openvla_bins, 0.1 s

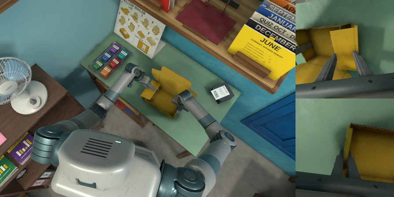R 224 80 1404, 1 35 94, -83 -52 20, 9. L 21 -74 1388, 44 40 80, -75 -32 57, 51. Base. Camera 1369, 0 -35 -94

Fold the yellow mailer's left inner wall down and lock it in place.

128 128 128 128 128 128 14 128 128 128 128 128 128 100 128 128 128
